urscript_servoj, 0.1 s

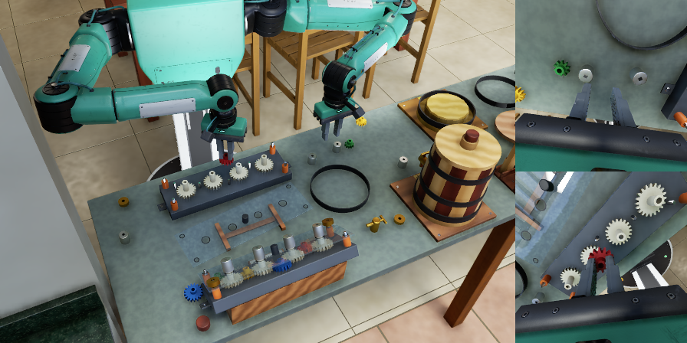R joints 98 14 -93 107 -84 87 -63, 467 41 139, 1 0 -100, -41 -91 0, 14. L joints 67 82 -71 134 85 -89 64, 391 370 79, 0 0 -100, 23 -97 0, 30. Torso joints 576. Base. Camera 1423 -75 1092, -67 14 -73, 21 98 -1
servoj([1.7062, 0.2510, -1.6260, 1.8736, -1.4602, 1.5129, -1.1042]) # right
rq_move(222) # right
servoj([1.1758, 1.4398, -1.2425, 2.3358, 1.4889, -1.5544, 1.1150]) # left
rq_move(187) # left
set_torso([0.576])
set_base([0.000, 0.000, 0.0000])

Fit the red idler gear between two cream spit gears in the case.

servoj([1.6907, 0.1513, -1.6162, 1.8475, -1.4653, 1.5034, -1.1328]) # right
rq_move(255) # right
servoj([1.1355, 1.5372, -1.2525, 2.3073, 1.4822, -1.4888, 1.0512]) # left
set_base([0.000, 0.000, 0.0004])
